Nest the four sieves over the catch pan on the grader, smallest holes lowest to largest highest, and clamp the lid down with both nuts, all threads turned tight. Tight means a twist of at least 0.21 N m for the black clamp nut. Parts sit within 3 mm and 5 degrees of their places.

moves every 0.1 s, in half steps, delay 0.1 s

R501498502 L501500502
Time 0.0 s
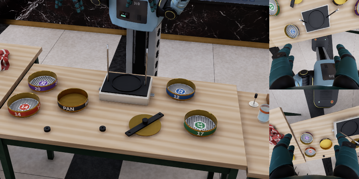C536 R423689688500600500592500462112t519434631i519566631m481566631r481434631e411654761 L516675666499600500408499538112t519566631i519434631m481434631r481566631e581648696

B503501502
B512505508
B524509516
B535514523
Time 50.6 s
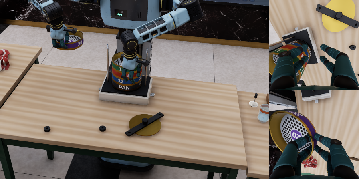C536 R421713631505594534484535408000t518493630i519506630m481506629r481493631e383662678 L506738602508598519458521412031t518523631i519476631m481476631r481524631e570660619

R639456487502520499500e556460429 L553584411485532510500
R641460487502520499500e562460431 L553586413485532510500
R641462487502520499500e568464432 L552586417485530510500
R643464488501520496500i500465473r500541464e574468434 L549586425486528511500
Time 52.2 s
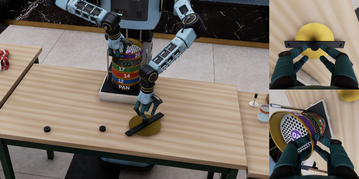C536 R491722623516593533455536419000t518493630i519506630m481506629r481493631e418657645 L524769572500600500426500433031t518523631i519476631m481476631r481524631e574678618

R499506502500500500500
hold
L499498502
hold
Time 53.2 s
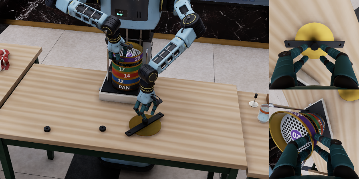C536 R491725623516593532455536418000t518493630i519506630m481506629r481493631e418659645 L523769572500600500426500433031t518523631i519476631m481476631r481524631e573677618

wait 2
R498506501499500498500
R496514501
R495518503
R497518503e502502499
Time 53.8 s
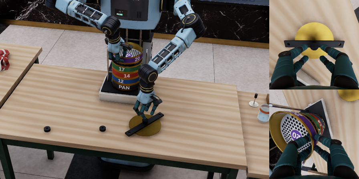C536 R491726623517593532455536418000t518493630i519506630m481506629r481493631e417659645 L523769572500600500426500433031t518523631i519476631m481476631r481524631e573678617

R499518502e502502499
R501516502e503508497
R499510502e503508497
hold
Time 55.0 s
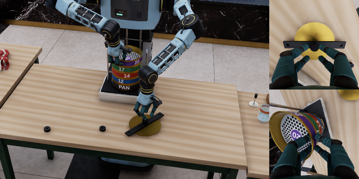C536 R490730623517593531455536418001t518491631i519508630m481507630r481491631e418660645 L523771572500600500426500433023t518519631i519479631m481480631r481520631e573679617

R499462502498492499500t500484500i500517500m500517500r500484499 L501540502t500495500i500504500m500505500r500495500
R496450501498488501500t500488501i500513501m500513501r500488500 L499534504t500495500i500504500m500505500r500495500
R489454495498484501500t500494500i500507500r500494500 L499526504t500495500i500504500m500505500r500495500
R472470481498478501500i500502500 L499516502t500501500i500504500m500505500r500495500
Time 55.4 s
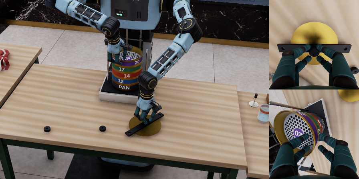C536 R490726623516594531458535416029t518477631i519522630m481521630r481478631e417658645 L523778572500600500426500433013t518513631i519484631m481486631r481514631e571683617

R456490466496470501500 Li500504500m500505500r500495500
R439508453495462503500 Li500504500m500505500r500495500
R428522446493458502500 Li500504500m500505500r500495500
R423532442493456502500e499516496 Li500504500m500505500r500495500
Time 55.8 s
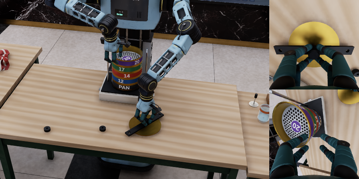C536 R485722619512594531469533411032t518476631i519524630m481523631r481476631e417659645 L523780572500600500426500433009t518513631i519488631m481490631r481509631e570685617

R423542444493454502500e502518494 Li500504500
R430554448493454502500e502524494 Li500505500
R438566455491454502500 Lt500494498i500508496m500510495r500490495
R451582462491456502500 Lt500482492i500525486m500527484r500473484
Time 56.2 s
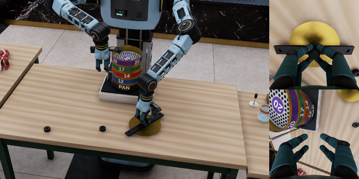C536 R471729608502595530496530405032t518476631i519524630m481524631r481476631e416662645 L523780572500600500426500433007t518514631i519491632m481493632r481507632e570685618

R462592472491458502500 Lt500474485i500535473m500538470r500462470
R475586484494466500500 Lt500478487i500531476
R488570492494476500500 L501494504i500531476m500537470r500462470
R496542499496486501500 L501482504t500501503i500499503m500501500r500499500
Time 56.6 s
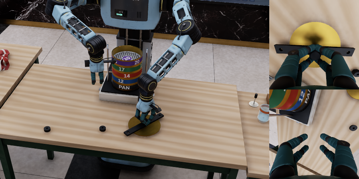C536 R464742603496596526517527405032t518476631i519524630m481524631r481476631e417669643 L523780571500600500426500433000t519507628i519497629m481495631r481505631e570685617

L501466502
L501450502t500499502i500499502r500499500
L501442502t500497499i500505498m500507497r500493497
L499442502t500485492i500524486m500525486r500474485
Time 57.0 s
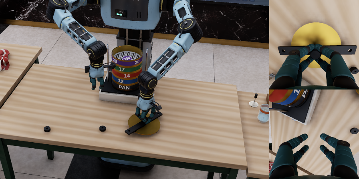C536 R463749602493597524525525406032t518476631i519524630m481524631r481476631e418672643 L523776572500600500426500433000t519509631i519494632m481494632r481507633e571682617

L499450502t500476484i500537471m500538471r500461470
L499468502t499472481i500541464m500541464r500457463
L499482502t499474482
hold
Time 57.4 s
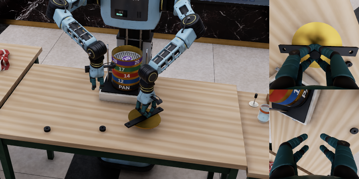C536 R463749602493597524525525406032t518476631i519524630m481524631r481476631e418672643 L523769571500600500426500433000t519506629i519496631m481496631r481506632e574678618

hold
hold
R491500495498492499500 L499476504500504500500
R481500486496482499500 L499452504501510498500
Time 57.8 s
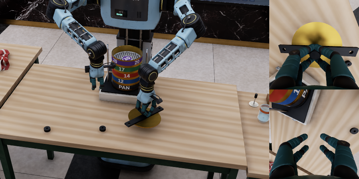C536 R463749602493597524525525406032t518476631i519524630m481524631r481476631e417672643 L523768571500600500426500433000t519505629i519496631m481497631r481506632e574677618

R470500474496470499500 L498416508501516498500e508454502
R460498467494460498500e502498499 L497392512501522496500
R455498462495454496500 L494376521501528496500
R452498459493452496500 L492370529501530496500
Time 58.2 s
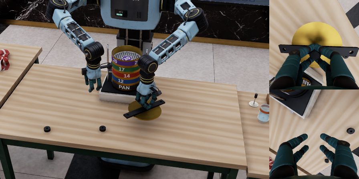C536 R458749597491597520541522412032t518476631i519524630m481524631r481476631e417672643 L523754572501600500420501440000t519505629i519496631m481497631r481506632e576671618

R452498457493452496500 L488368540501532496500
R454498459493454496500 L485372550503532497500
R460498465494460498500 L484378562503532497500
R469498476496470499500 L478386573503532497500
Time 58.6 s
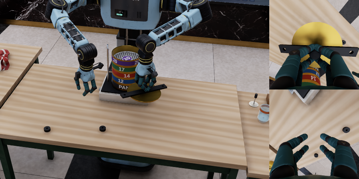C536 R450749589489598514564518425032t518476631i519524630m481524631r481476631e416672643 L521733579503600500410502456000t519505629i519496631m481497631r481506632e580660621

R483498489496482499500 L475394584501532496500
R491498495 L472404596501532496500e504446522
L469416605501532496500
L467428613501532496500
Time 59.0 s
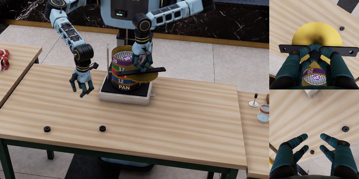C536 R447749587488599511572516433032t518476631i519524630m481524631r481476631e415673644 L517716593504600500404504473000t519505629i519496631m481497631r481506632e583651625

L465440619502530494500
L464448623501528496500
L463456627503528497500
L462462629503528497500
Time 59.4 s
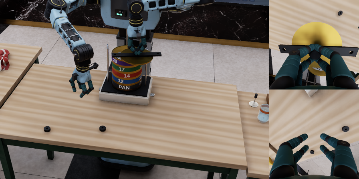C536 R447749586488599511572516432032t518476631i519524630m481524631r481476631e415673644 L511706612507600498401506490000t519505629i519496631m481497631r481506632e582644628

L464472629501528496500e462466510
L462482629501528496500e455466510
L466502621501526498500e450472506
L470522608502522499500e448484499
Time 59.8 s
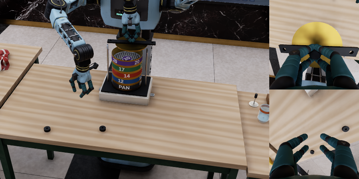C536 R447749586488599511572516432032t518476631i519524630m481524631r481476631e415673644 L505701633509600497401509506000t519505629i519496631m481497631r481506632e577638630

L479540577502516499500e456496493
R501500502 L488544547
L496534522
hold
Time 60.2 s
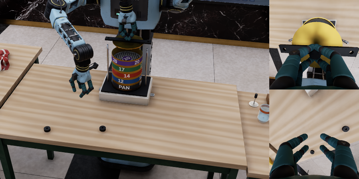C536 R447749587488599511572516432032t518476631i519524630m481524631r481476631e415673644 L501707644509599496402510515000t519505629i519496631m481497631r481506632e569636630

hold
L501500504
hold
hold
hold
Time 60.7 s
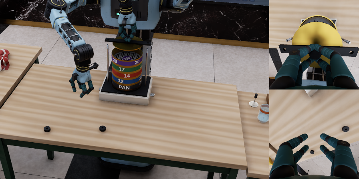C536 R447749587488599511572516432032t518476631i519524630m481524631r481476631e415673644 L501709645509600497402509515000t519505629i519496631m481497631r481506632e568637629

hold
hold
L502498501
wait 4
L500500500
L499500496
L498500491500502500500
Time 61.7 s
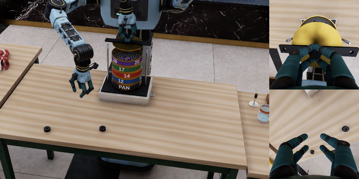C536 R447749587488599511572516432032t518476631i519524630m481524631r481476631e415673644 L501709645509600497402509515000t519505629i519496631m481497631r481506632e568637629

L499500489
L499500489
L499500489
L499500489
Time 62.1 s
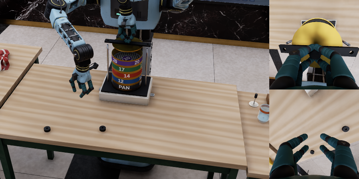C536 R447749587488599511572516432032t518476631i519524630m481524631r481476631e415673644 L501710643509600497402509516000t519505629i519496631m481497631r481506632e568638629

L497500489
L499502489
L498504491
L500506494
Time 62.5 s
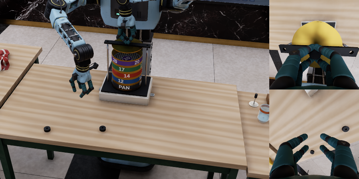C536 R447749587488599511572516432032t518476631i519524630m481524631r481476631e415673644 L500710641509600497402509516000t519505629i519496631m481497631r481506632e568638628

L499508498
L500510500
L499510502
L501510502
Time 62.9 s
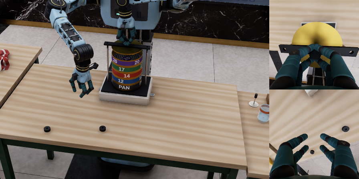C536 R447749587488599511572516432032t518476631i519524630m481524631r481476631e415673644 L500712640509600497402509516000t519505629i519496631m481497631r481506632e568639628

L501510502
L501512502
L501512502
L501512502
